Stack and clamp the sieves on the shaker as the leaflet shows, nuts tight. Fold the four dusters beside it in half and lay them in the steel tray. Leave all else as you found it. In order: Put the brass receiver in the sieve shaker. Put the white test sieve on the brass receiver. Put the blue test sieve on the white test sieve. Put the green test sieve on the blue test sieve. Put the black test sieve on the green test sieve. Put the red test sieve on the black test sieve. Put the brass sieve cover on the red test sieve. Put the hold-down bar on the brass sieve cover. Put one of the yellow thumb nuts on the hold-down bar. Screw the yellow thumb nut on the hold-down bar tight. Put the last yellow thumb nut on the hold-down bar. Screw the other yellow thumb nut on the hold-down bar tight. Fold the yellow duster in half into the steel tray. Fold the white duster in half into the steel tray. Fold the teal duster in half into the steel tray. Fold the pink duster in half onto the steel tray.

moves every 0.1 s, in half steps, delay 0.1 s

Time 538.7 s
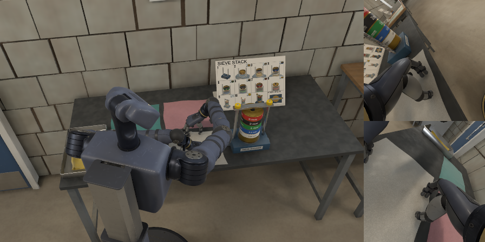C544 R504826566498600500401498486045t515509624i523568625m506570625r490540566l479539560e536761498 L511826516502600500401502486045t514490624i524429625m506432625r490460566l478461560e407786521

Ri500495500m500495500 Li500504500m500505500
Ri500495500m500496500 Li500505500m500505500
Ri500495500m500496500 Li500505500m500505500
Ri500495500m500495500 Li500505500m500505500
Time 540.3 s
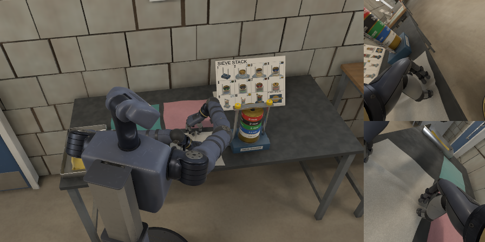C544 R505827566498600500401498486002t516528623i522543623m506547622r490540564l479539558e536761498 L512826516503600500401503486023t515488624i524448626m506454625r490460566l478461560e407786521

Rt501515496m500493498r500500497 Lt502470494i497511495m499510494
Rr500500497l500500498 Lt502478494i497511496m499507496r500500497
Rt502517495m499493497r500500497l500500498 Lt502481495r500500497l501500498
Rt502519495m498492497l500500498 Ll501500498
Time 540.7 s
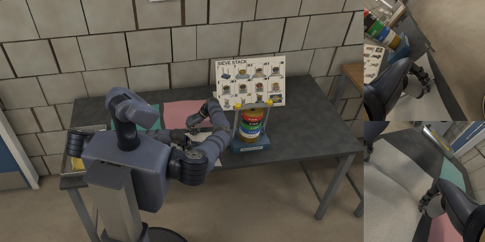C544 R504827566498600500401498486000t515529623i518544623m507544623r490540561l479539555e536761498 L511826516502600500401502486001t516473623i522455623m505459622r490460563l479461557e407786521

Rr500501497l500501498 Lt501480494i498508496r500500497l501500498
Rl500501498 Lt502479494r500500497l500500498
Rt502520494 Ll500500498
Rr499501498l500501499 Lr500499497l500500498
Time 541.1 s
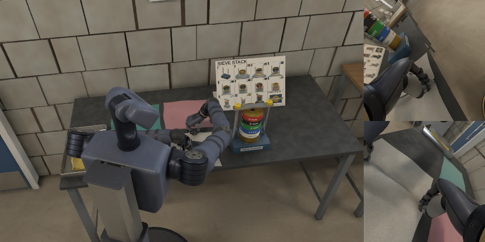C544 R504826566498600500401498486000t515530623i518544623m506543623r490541558l479540552e536761498 L511826516502600500401502486000t515473624i521456623m506459622r490460559l479461554e407786521

Rl500501499 Ll500499498
hold
Rr500502499l500501499 Lr500499499
R500500500 L501502501l500499499
R500496500 L501498501r499499499
R501492501e505490503 L503494500r499499499l500499499
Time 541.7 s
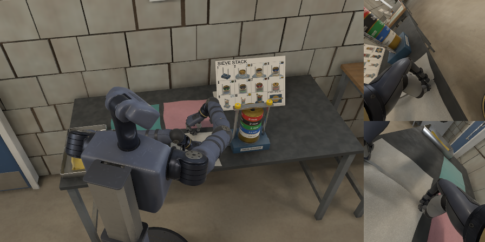C544 R504826566498600500401498486000t515530623i518545623m506543624r490543556l478542551e536761498 L511826516502600500401502486000t516472624i521455623m506459622r490459557l478459551e407785521

R501486501 L501488499i499509496r499498499
R500482500 L499482499t501480494
R499478499 L499478499
R499474499 L500476500t501479493
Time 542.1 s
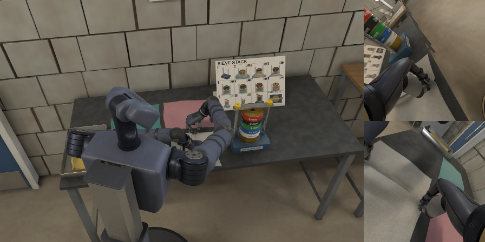C544 R504823566498600500401498486000t515530623i518545623m506543624r490543556l478542551e538759498 L511823516502600500401502486000t516472624i523456624m506459622r490457556l478458551e407784522

R497472500 L503470500i497508496
R497468500 L501466501
R496464498 L500462500e505480514
R493458498 L501458499i496506497
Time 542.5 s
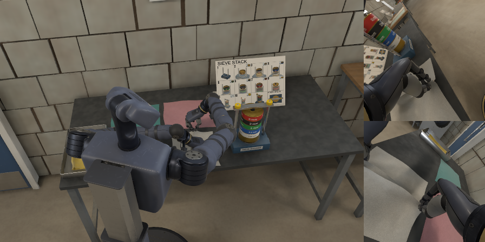C544 R504817566498600500401498486000t515531623i518545624m506543624r490543556l478542551e540757498 L512817516502600500401502486000t516472624i524457623m506459622r490457556l478458551e408783523

R493452498 L500454500
R493450498 L500450500i496507497
R493448498 L501448499
R492446500 L501446499
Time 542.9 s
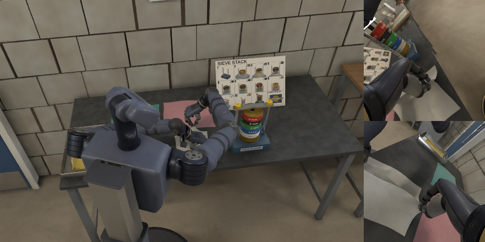C544 R502806566498600500401498486000t515531623i518545624m506543624r490543556l478542551e544752497 L512806516502600500401502486000t516472624i523455624m506459622r490457556l478458551e410777527

R492444497e511472503 L501444501i497508496
R492444497e511468503 L500444500
R493444498 L500444500
R493446498 L501446499i498509496
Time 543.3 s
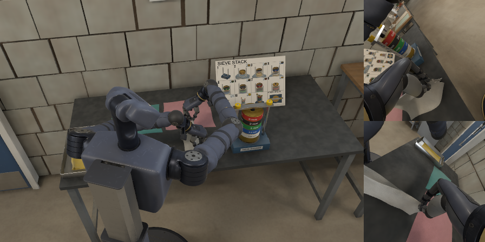C544 R501793566498600500401498486000t515531623i518545624m506543624r490543556l478542551e546746498 L512793516502600500401502486000t515471624i521455624m506459622r490457556l478458551e413772530

R493448498 L501448499
R494452500 L501452501
R497456500 L500456500
R497464500 L500462500
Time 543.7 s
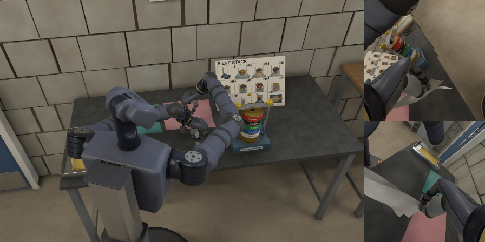C544 R500782565498600500401498486000t515531623i518545624m506543624r490543556l478542551e546742498 L512782516502600500401502486000t515471624i519455624m506459622r490457556l478458551e416766532

R500468500 L500468500
R500474500 L500476500
R500482500 L500482500
R500490500 L500488500
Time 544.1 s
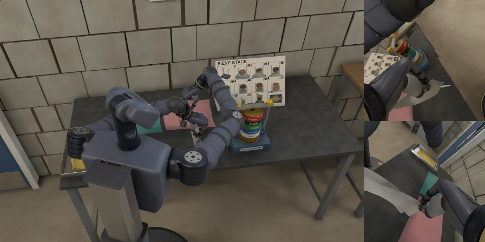C544 R499776565498600500401498486000t515531623i518545624m506543624r490543556l478542551e546739499 L512776516502600500401502486000t515471624i519455624m506459622r490457556l478458551e418764533

hold
hold
hold
hold
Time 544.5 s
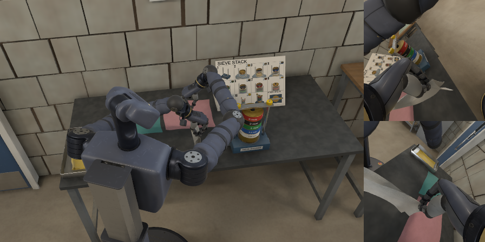C544 R499775565498600500401498486000t515531623i518545624m506543624r490543556l478542551e546739499 L512775516502600500401502486000t515471624i519455624m506459622r490457556l478458551e418763533

hold
hold
hold
hold
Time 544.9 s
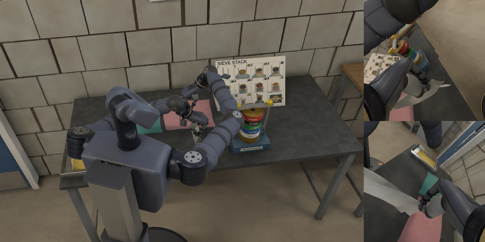C544 R500775565498600500401498486000t515531623i518545624m506543624r490543556l478542551e546739499 L512775516502600500401502486000t515471624i519455624m506459622r490457556l478458551e418763533

hold
hold
hold
hold
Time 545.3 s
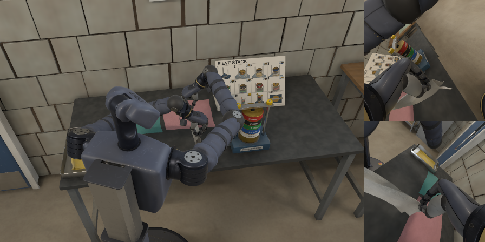C544 R499775565498600500401498486000t515531623i518545624m506543624r490543556l478542551e546739499 L512775516502600500401502486000t515471624i519455624m506459622r490457556l478458551e418763533

hold
hold
B507500506
B521500517
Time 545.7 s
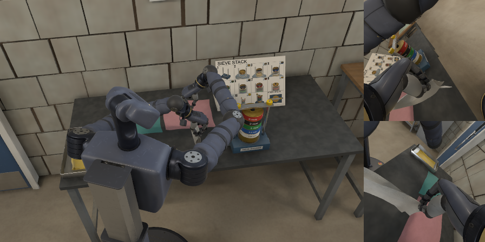C544 R499775566498600500401498486000t515531623i518545624m506543624r490543556l478542551e546739500 L512775516502600500401502486000t515471624i519455624m506459622r490457556l478458551e418763534

B535501530
R498506513 B546502540
L497504511 B553502545
B555502545
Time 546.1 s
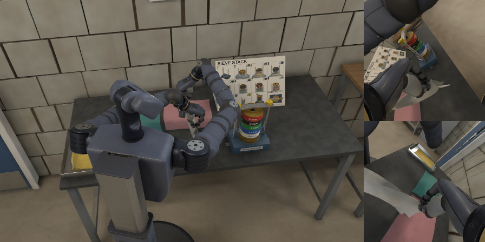C544 R489775587498600500403498476000t515531623i518545624m506543624r490543556l478542551e542739530 L507775539502600500403502476000t515471624i519455624m506459622r490457556l478458551e410763549

R497498497 B552502544
B544502538
B533501528
B518501514
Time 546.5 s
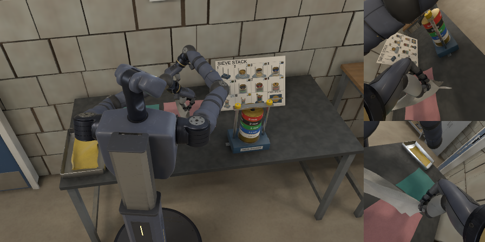C544 R473775613498600499407498464000t516531623i518545624m506543624r490543556l478542551e533739560 L497775568502600500407502464000t515471624i519455624m506459622r490457556l478458551e401763564

R506496492 L503496492 B505500507
R506494489 B500500510
B499500521
B499500533
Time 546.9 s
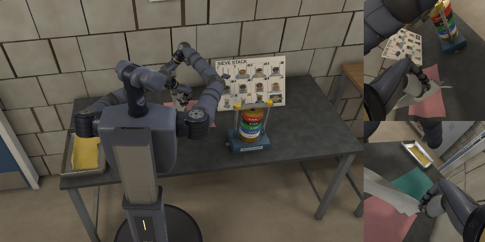C544 R469775615498600499408498461000t516531623i518545624m506543624r490543556l478542551e530739564 L495775571502600501408502461000t515471624i519455624m506459622r490457556l478458551e398763563

R493504507 B500500545
R494502503 L496500504 B500500554
B500500561
L499498496 B500500567
